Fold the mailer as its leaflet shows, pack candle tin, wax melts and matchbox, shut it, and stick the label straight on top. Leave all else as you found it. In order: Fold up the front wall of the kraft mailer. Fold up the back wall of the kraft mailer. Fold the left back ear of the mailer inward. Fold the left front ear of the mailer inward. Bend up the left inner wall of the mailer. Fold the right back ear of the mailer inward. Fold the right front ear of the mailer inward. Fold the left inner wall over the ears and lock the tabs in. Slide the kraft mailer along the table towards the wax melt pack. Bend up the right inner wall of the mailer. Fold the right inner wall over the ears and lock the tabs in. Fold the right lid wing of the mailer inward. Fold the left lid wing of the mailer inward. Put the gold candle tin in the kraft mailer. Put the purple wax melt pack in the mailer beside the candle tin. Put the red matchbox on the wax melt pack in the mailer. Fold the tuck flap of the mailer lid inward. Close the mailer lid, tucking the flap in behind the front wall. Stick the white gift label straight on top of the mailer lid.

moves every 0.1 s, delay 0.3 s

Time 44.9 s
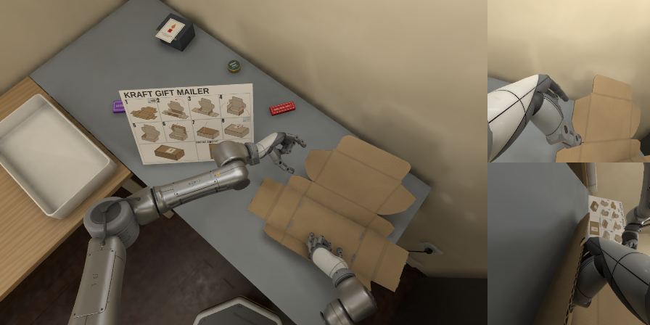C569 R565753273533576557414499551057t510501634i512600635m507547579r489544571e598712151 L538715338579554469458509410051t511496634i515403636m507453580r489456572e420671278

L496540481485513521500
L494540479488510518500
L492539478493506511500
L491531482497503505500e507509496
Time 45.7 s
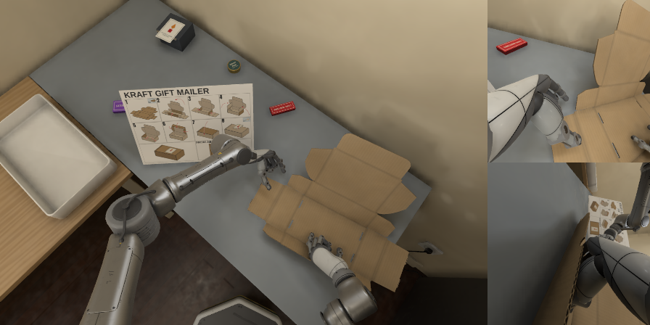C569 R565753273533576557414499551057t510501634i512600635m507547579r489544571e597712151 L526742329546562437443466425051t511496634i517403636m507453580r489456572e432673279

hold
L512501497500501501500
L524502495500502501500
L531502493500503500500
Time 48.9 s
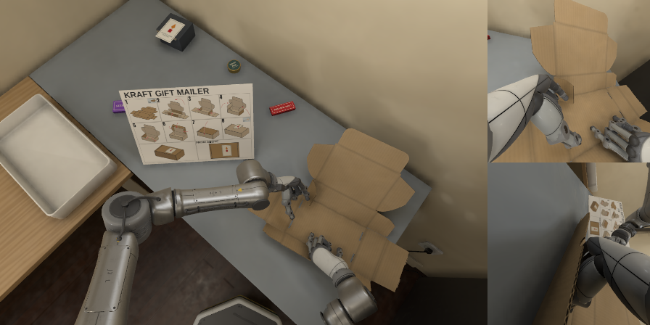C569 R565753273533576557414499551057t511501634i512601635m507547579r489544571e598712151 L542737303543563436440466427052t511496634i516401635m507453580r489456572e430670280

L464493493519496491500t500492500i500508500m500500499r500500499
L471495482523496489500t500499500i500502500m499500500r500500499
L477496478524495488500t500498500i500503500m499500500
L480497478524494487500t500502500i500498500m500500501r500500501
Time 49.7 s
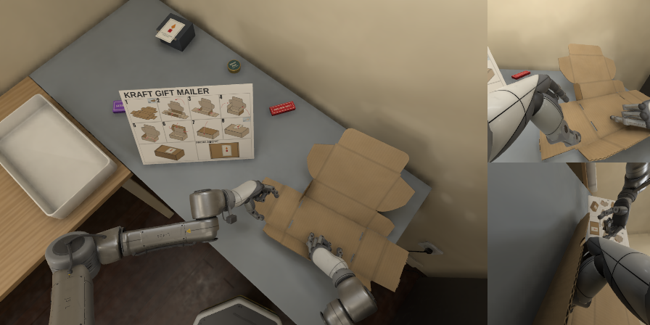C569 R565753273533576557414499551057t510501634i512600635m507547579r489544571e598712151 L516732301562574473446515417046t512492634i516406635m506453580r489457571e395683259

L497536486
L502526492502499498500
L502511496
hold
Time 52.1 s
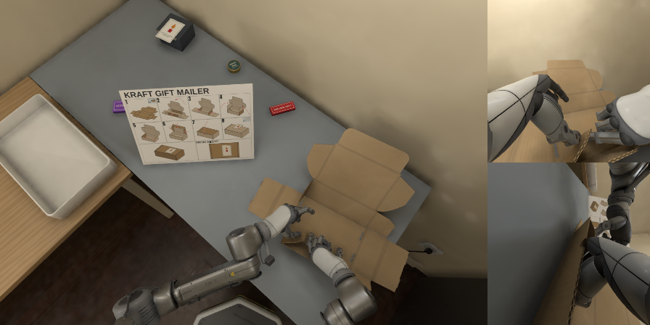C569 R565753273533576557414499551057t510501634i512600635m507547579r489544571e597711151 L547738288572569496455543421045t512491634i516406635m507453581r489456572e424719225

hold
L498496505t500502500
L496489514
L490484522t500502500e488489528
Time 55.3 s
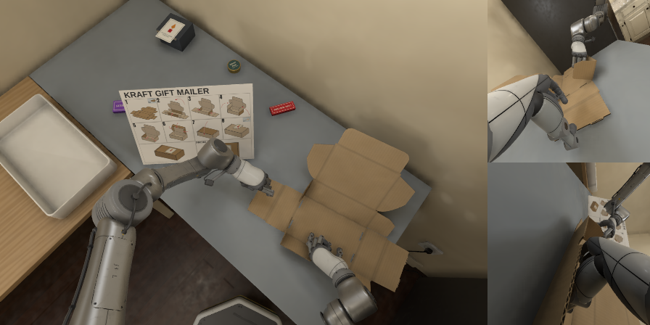C569 R565753273533576557414499551057t510501634i512600635m507547579r489544571e597712151 L512747317531594485415535539029t514481622i517418624m507453580r489457572e430659285

R498511499 L510503493
R498511499 L511503493t500500501
L509503494500500500500
hold
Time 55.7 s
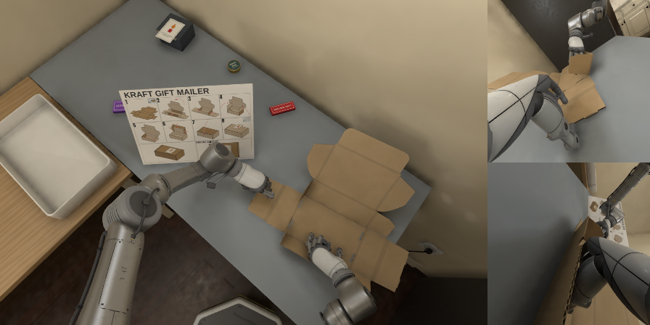C569 R564754273533575557414499551058t510499633i513599635m507547579r489544571e597712151 L513753316531594486415534539029t515481621i517418624m507453580r489457572e434665283

L505503497t501495501
L504500497498501497500t501494501
L503497497498501495500t501493501
L503494498497501493500t501491501
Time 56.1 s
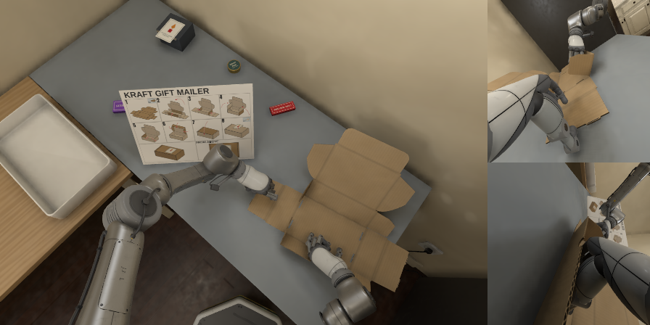C569 R564754273532575558414498551058t510498633i513597635m507547579r489544571e597712151 L515753315530594487414533539033t514485622i517418624m507453580r489457572e435664283

L502491498496500492500t502489500
L503488498496500492500t502488499
L504487498497500493500t502486499
L506486496498501495500t503485498
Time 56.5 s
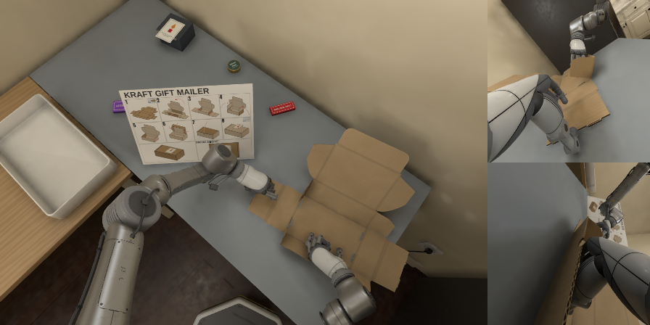C569 R564754273532575557414498551059t510497633i513597635m507547579r489544571e597712151 L516751315535592484416539538036t513487623i517418624m507453580r489457572e434665283

L508485495t503484498
L511485493t503484497
L512486492t503483497
L514487491
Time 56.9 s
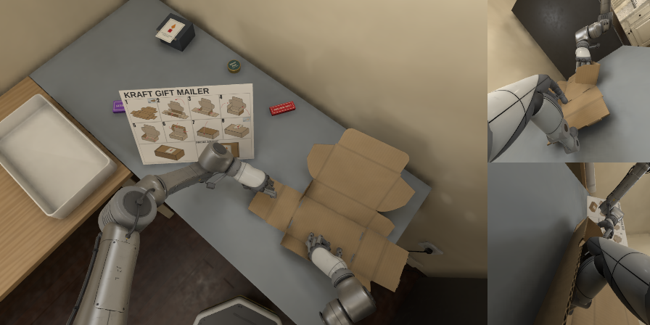C569 R564754273532575557414498551059t510497633i513597635m507547579r489544571e597712151 L516747315541589481419545537035t513487624i517418624m507453580r489457572e432665283

L515489490t503484499
L515491489e504494503
L513494490t501493501
L502501497500500501500t500499502
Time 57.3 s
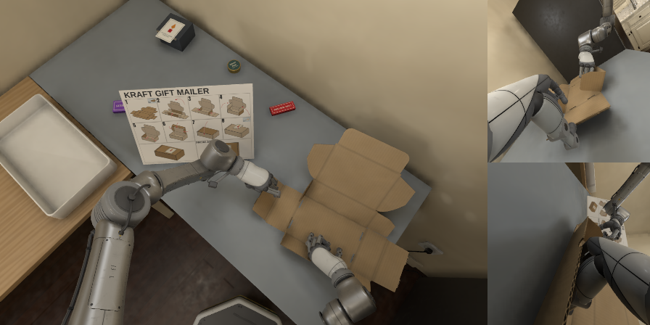C569 R564754273532575558414498551059t510497633i513597635m507547579r489544571e597712151 L519740314542589481419546537026t515478620i517418624m507453580r489457572e429660284

L491507504501500503500t499504503
R501510497 L485512507502500504500t499507503
R503508496 L485514507503500505500t499508503
L484517508503500506500t499507502
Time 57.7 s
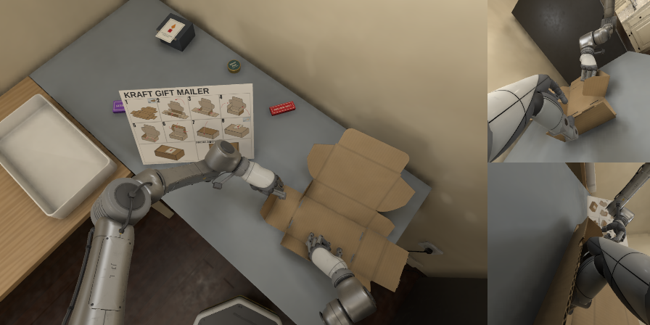C569 R564754273532575557414498551058t510498633i513598635m507547579r489544571e597712151 L521738312541589481419545538017t517468620i517418624m507453580r489457572e430657285

R502508497 L485515508503500507500t499506501
L490509505t499504500
Lt500503499
L499500500t500501499
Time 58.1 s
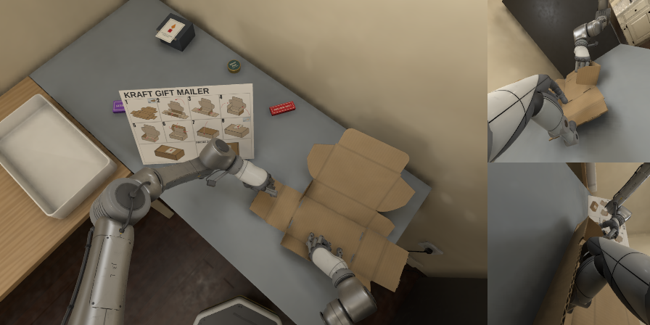C569 R565753273533576557414499551057t510500634i512600635m507547579r489544571e597712151 L514744316534593485416537539025t515477623i517418624m507453580r489457572e430658285

hold
L501500499
L504505497499500498500
L508510495499500497500
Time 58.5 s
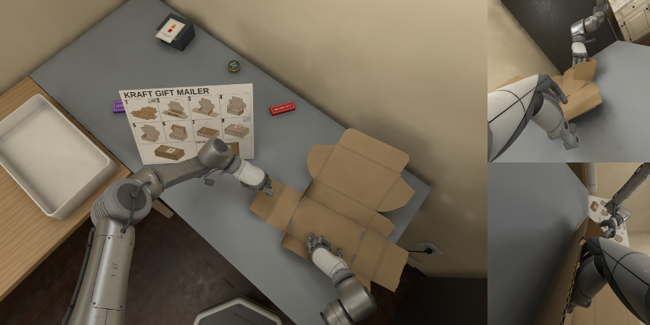C569 R565753273533576557414499551057t510500634i512600635m507547579r489544571e597712151 L512746317531594486415534539029t515481622i517418624m507453580r489457572e430658285

L512510492499500498500
L516504490
L518498489
L519494488
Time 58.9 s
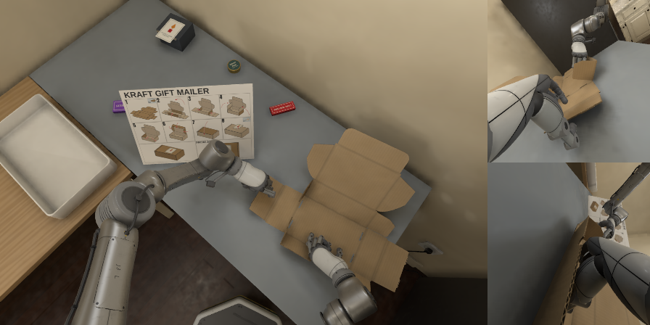C569 R565753273533576557414499551057t510500634i512601635m507547579r489544571e597712151 L513748316533593485416537539029t515481622i517418624m507453580r489457572e431661284

L517489490
L515484491
L515476491
L517470489
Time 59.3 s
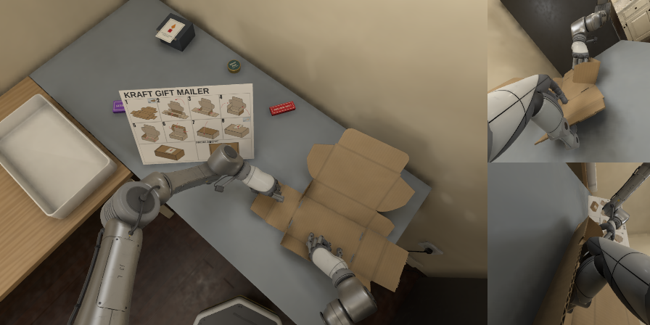C569 R565753273533576557414499551057t510500634i512601635m507547579r489544571e597712151 L521748311534593484416537539029t514481622i517418624m507453580r489457572e434662284

L521467487
L525468484t500498500
L530473482e511482505
L533478480e516486504
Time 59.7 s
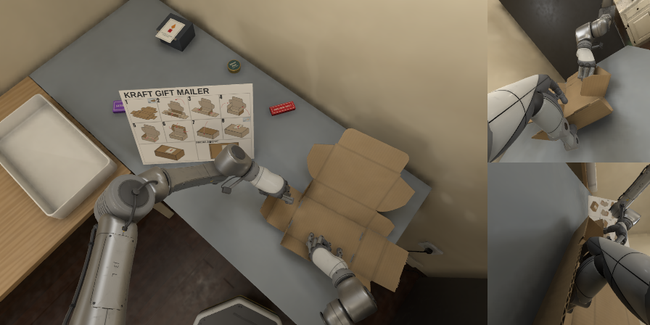C569 R565753273533576557414499551057t510500634i512601635m507547579r489544571e597712151 L528738308534593485416537539030t514482622i517418624m507453580r489457572e433655286

L535484479t501497500e521493503
L530490482e519498501
L506497496e505500500
L480501511
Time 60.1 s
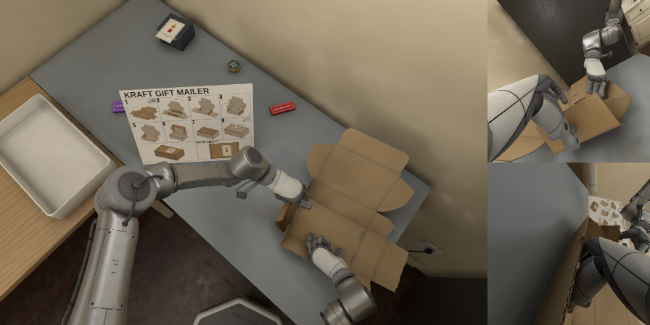C569 R565753273533576557414499551057t510500634i512601635m507547579r489544571e598712151 L539728302534593484416537539030t514482622i517418624m507453580r489457572e436647289

L464506521
L462510522
L462510522t500499499
L464506521t500500499
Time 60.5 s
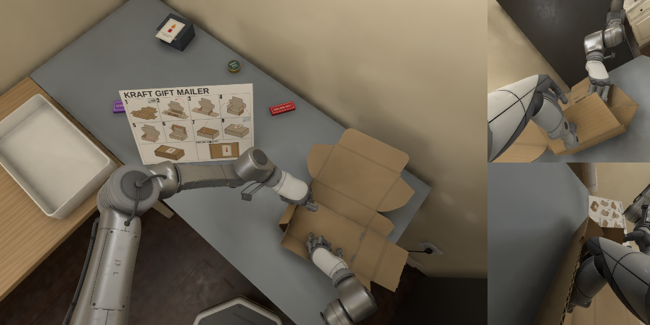C569 R565753273533576556414499551057t510501634i512601635m507547579r489544571e597712151 L542726300533593485416537539028t515480622i517418624m507453580r489457572e438646289

L468495518t500501500
L474485515
L485486508
L495494503
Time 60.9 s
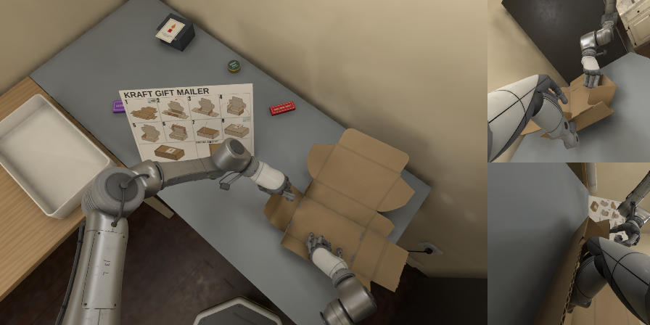C569 R565753273533576557414499551057t510500634i512601635m507547579r489544571e597712151 L525729310534593484416538539028t515479622i517418624m507453580r489457572e430647288

hold
hold
hold
Lt499503503i500496504m500500504
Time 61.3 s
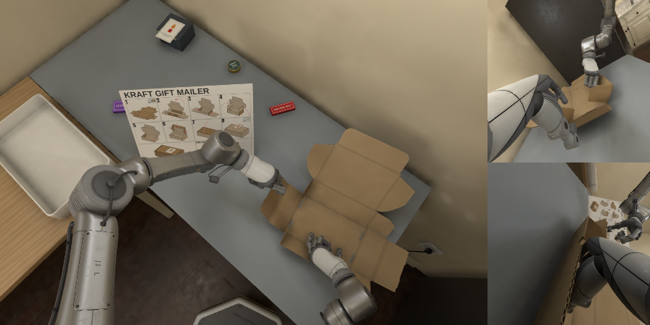C569 R565753273533576557414499551057t510500634i512601635m507547579r489544571e597712151 L519725313534593484416537539028t515480622i517418624m507453580r489457572e425644288

Lt497510509i502486510m499497521r500502514
Lt496521511i503477511m498474545r499492539
Lt495523508i505480507m499450547r497452557
L500499499t497519502i506486501m501440531r499433543
Li505493499m502459510r501443518
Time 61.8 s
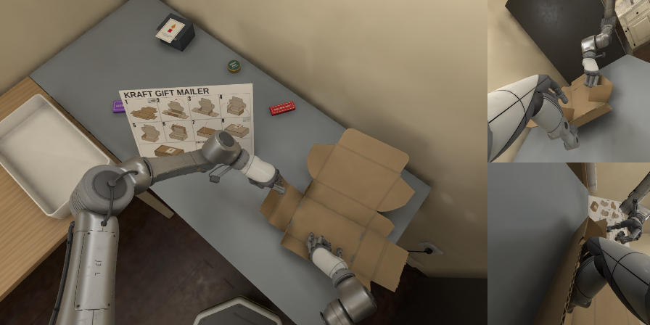C569 R565753273533576557414499551057t510500634i512601635m507547579r489544571e597712151 L519725313534593484416537539032t514482624i516415626m507453583r489457572e425644288

Lm501480501r502477501
Lr501490498
R501505498497500501500i503502500
R501489499492501504500t499498500i503503500
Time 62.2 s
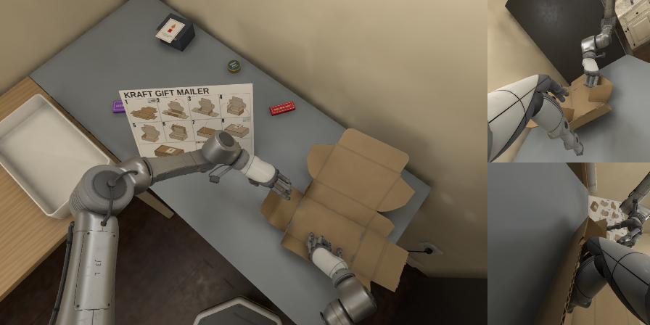C569 R565753273533576557414499551057t510500634i512601635m507547579r489544571e597712151 L519725313534593484416537539097t509508634i523390635m506399636r487405633e425644288

R502470500486503508500t499497500i503504500m500500501e521483524 L503497497501500502500t500497501i500502501m500502500r500502500
R503453502484504510500t499497500i502503501r500499501 L517486487506500512500t501493501i500506501m500505500r500506500
R505450500483505511500t500503500i501496500 L532474475510500522500t502490501i500509501m500508500r500509500
R513454498482510513500t501505500i501494500 L546471465512500524500t502489500i501509500m500510500r500510500
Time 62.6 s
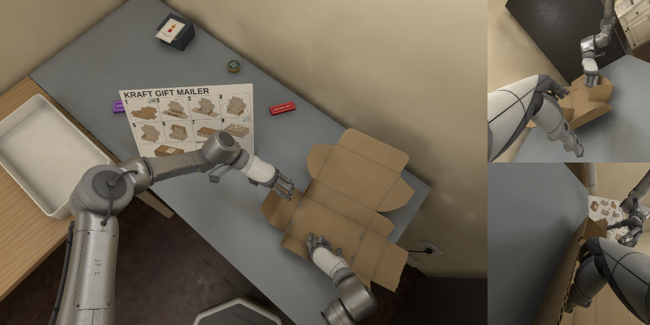C569 R565753273532577555414499551058t510500634i512601635m507547579r489544571e599710152 L519725313534593484416537539104t509510633i524387635m506387636r489388631e425644288

R524461497481515515500i501496500 L553480462510500520500t501491500i501509500m500511500r500511500
R534470497482520516500t500501500i500499500 L556493463506500512500t501493500i500509500m500511500r500505500
R540478497483522515500t500506501i500493501r500501499 L555505466t500493500i500504500m500502500r500503500
R541485496483524514500t500502500i500498500r500501500 L548519470t500501500i500499500m500500499r500501500
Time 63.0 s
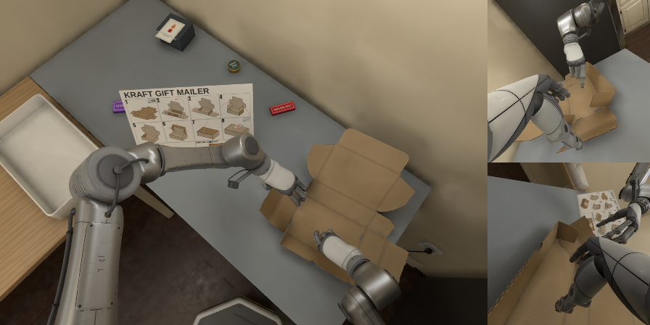C569 R567735272523592531419500559057t510501634i516600635m507547580r489543571e609701164 L530718305511599495410512541087t510499634i525397636m506396636r489397631e437625291

R542486495483524513500t500504500i500497500 L539530475t500500499i500500499m500502500r500503500
R542487494484524512500t500508500i500494500m500500498r500500498 L524542484t500498500i500501500m500502500
R543487494484524512500t500499500i500501500m500500501r500499500 L511549492t501483499i499509500m500505500
R543489494484524513500 L502554497t500499500i500502500m500501500
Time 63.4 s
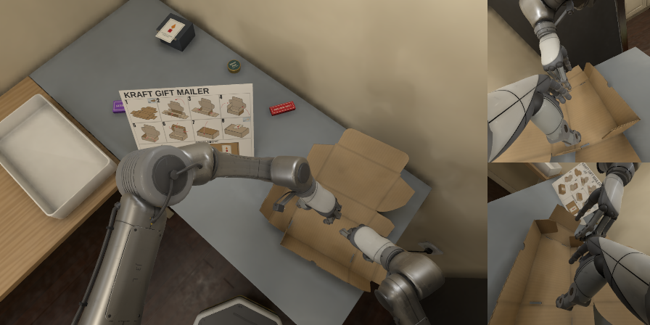C569 R582726270506600502441502581050t511505634i516595636m507547580r489544571e615693167 L552720292499600500409499542072t512492634i525404636m506403635r489403631e462619289

R543489495484524513500r500500501 L500552498
R543491495485524513500 L499540498
R542495497487524514500i500501500e503492509 L498526499
R538505500490525516500e499498508 L498518500
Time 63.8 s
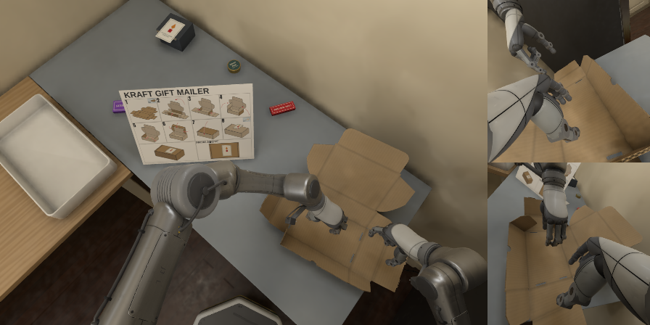C569 R599721267484597480470514594049t511507634i516596636m507547580r489543571e620688168 L559739288499600500409500542059t513483634i524409636m506407635r489405631e470636286

R533516503494525517500 L498516500t500501500
R529527508498525518500 L498510499
R526536512501525518500
R522543514503524517500
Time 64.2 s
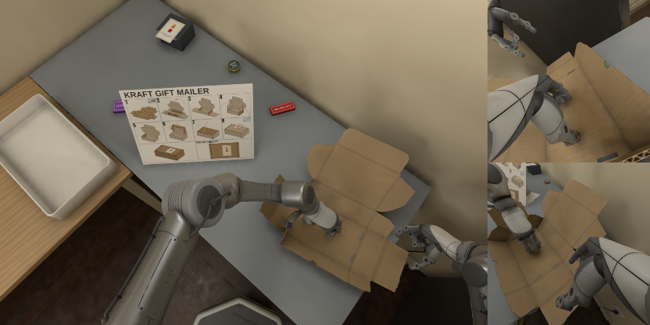C569 R616720266456585473499530595051t511505634i516597636m507547581r489544571e622684170 L559752288500600500409500542068t512491634i525406635m506406635r489406631e471648284

R517545514504521515500
R507543510503514509500 Lm500498501
R497538507501506503500
R495524504 Lm500497501
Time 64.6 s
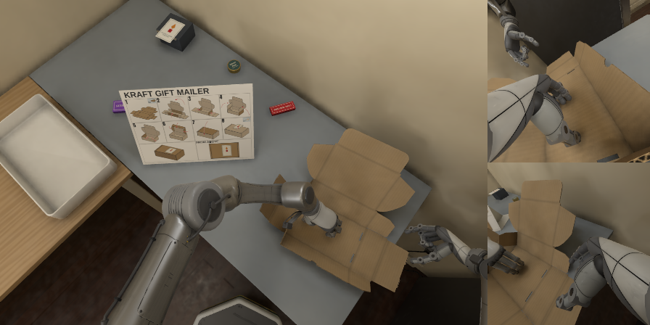C569 R626732271428569493523534591052t511505634i516597636m507547581r489544571e618688172 L560752288500600500409500542069t512492634i525407635m506408635r489406631e472649283

hold
R499500501 Lm500497502
hold
Li500499501
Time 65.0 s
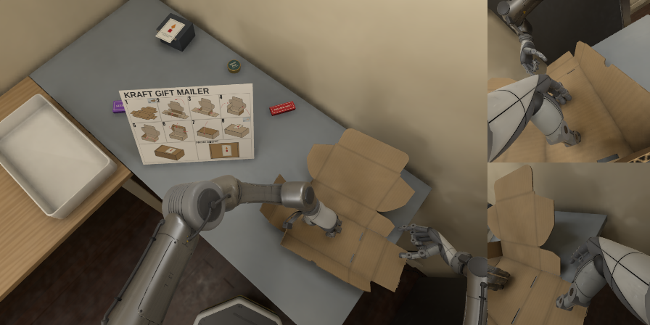C569 R627747274422562503531535588052t511505634i516598636m507547581r489544571e613692176 L560752288500600500409500541069t512492634i525407635m507407635r489406631e472649283

Lm500496502
R499500501
Li500498500
Lt500500501
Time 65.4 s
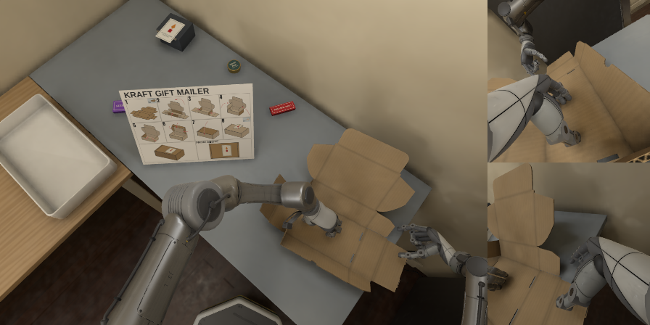C569 R627747274422563503532534588052t511505634i516598636m507547581r489544571e613692176 L560752288501600500409501541069t512492634i525407635m507407635r489406631e472649283

R499499501
Lm500495502
Lm500495501
R491500505 Lt500501500m500497501
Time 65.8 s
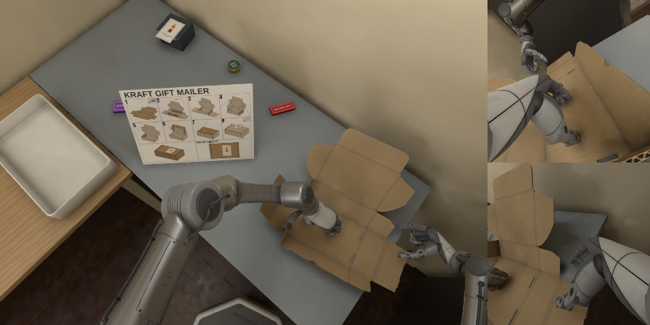C569 R627747274422563503532534588052t511505634i516598636m507547581r489544571e613692176 L560752288501600500409501541068t512492634i525407636m507407635r489406631e471650284

R475500514 Lt500496500i500501500m499500500
R469497513 Lt500492500i500504500m500502500
R475492502 Lt500491500
R484488490 Lt500492500
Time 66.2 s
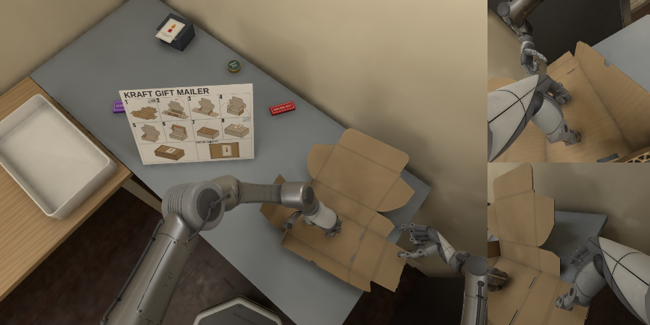C569 R627747275422563503532534588052t511505634i516598636m507547581r489544571e612692177 L560752288501600500409500541068t512491634i525407636m507407635r489406631e472649284

R486485483 Lt500493500
R483483483 Lt500494500i500503500m500501500
R478483486 Lt500495500i500502500
R473485493i500498500 Lt500495500
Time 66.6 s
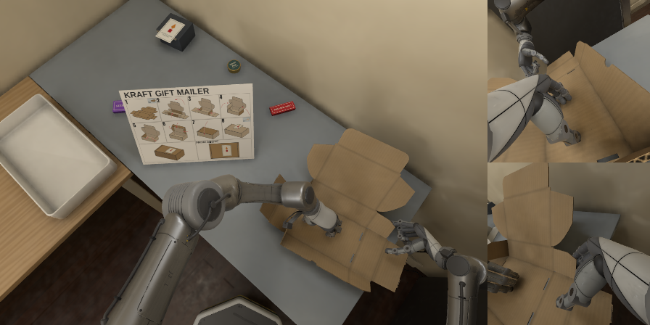C569 R616745277423563503532534588052t511505634i516598636m507547581r489544571e610697172 L560752288500600500409500541068t512492634i525407636m507407635r489406631e472649283

R471488500 Lt500496500i500501500
R470491507i501498500 Lt500497500m500500501
R471496512 Lt500498500
R473501516 Li500501500m500499501
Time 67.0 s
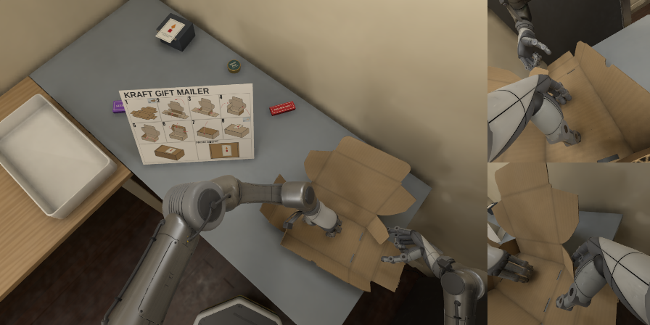C569 R608738271423563504532534588052t511505634i516599635m507547581r489544571e609701163 L560752288500600500409500541068t512492634i525407635m507408635r489406631e472649283

R476506519i501499500
R481510519
R486512519 Lt500499500
R492512517
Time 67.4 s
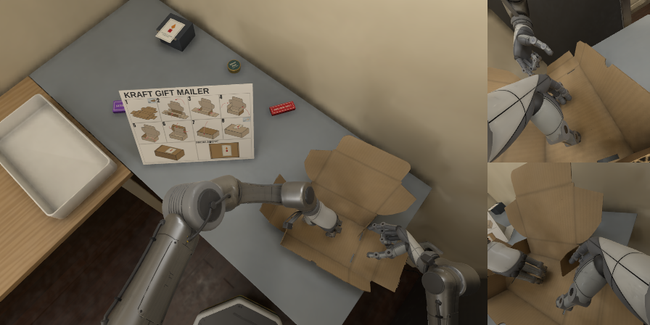C569 R596736275423563503532534588051t511505634i516597635m507547581r489544571e605703165 L560752288500600500409500541068t512492634i525407635m507408635r489406631e472649283

R495512513i500501500 Li499500500
R497509509i500502500
R499507507
R500500501i500502500
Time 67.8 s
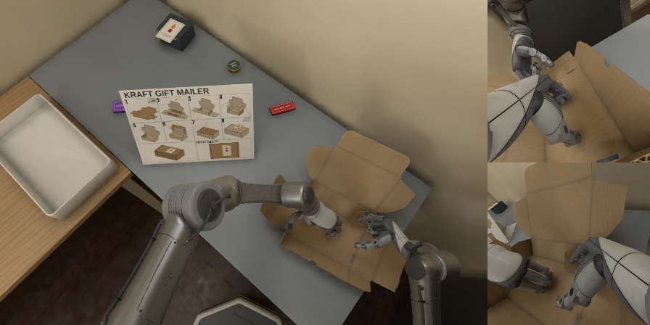C569 R590741282422563503531535588051t511505634i517596635m507547581r489544571e601704172 L560752288501600500409500541069t512492634i525407635m507408635r489406631e472649283

R502491491
R506484481i500502500
R513482475
R521485475
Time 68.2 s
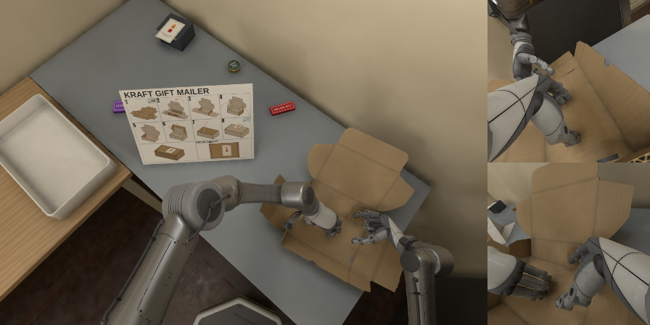C569 R590743285422563503531534589051t511505634i517597635m507547581r489544571e600704174 L560752288501600500409501542069t512492634i525407635m507408635r489406631e472649283

R527491478i499500500
R525494487503503506500t499495500i499504500
R519494500507510515500t499492500i500507500
R512492509510516522500t498490500i500508500
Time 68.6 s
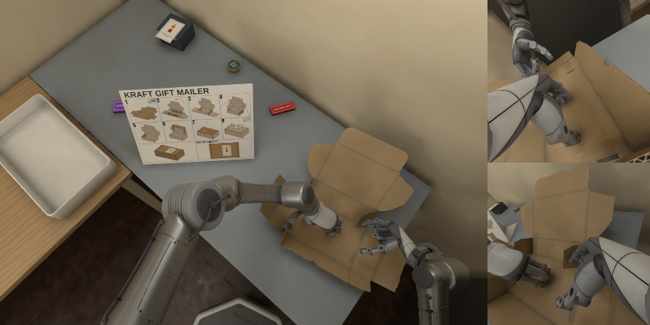C569 R593737277423563504532534588052t511505634i517598636m507547581r489544571e605704165 L560752288501600500409500542069t512492634i525407635m506407635r489406631e472649283

R509491513512518525500t499491499i501508499
R507492513512518525500
R503493515512518525500
R500496512509514519500
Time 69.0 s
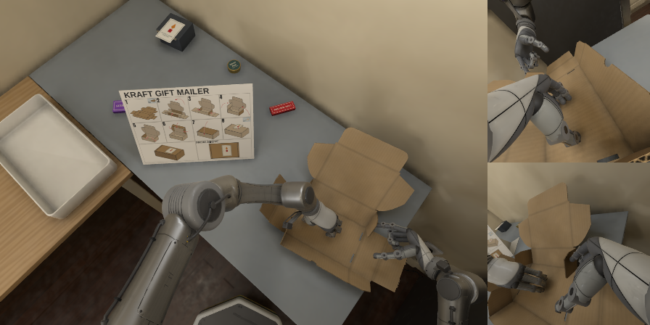C569 R603733275414548518537533587064t510496634i516606635m507547581r489544571e604705161 L560752288501600500409500542069t512492634i525407635m506408635r489406631e472649283

R499498507505507509500i500501500
hold
hold
R499499500500500500500
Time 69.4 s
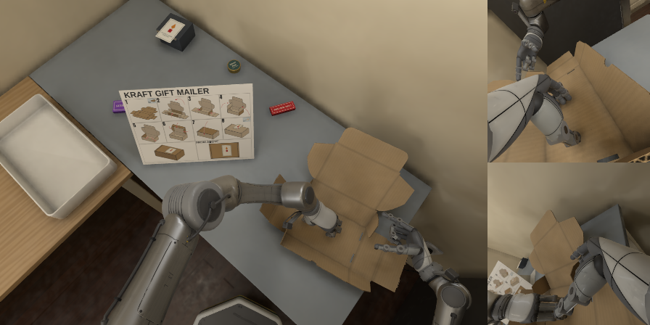C569 R605729282411513544546533582071t509491633i517610635m507547581r489544571e594712161 L560752288501600500409501542069t512492634i525407635m506408635r489406631e472649283

R492501503
R480505508500501501500
R475508505
R480510496
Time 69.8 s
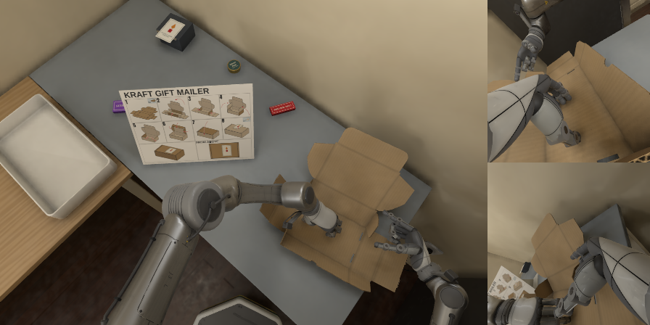C569 R605728282412511546547533582072t509491633i517611635m507547581r489544571e594712161 L560752288501600500409500542069t512492634i525407635m506408635r489406631e472649283

R487507488
R491503484
R491499483
R489499481i498499500
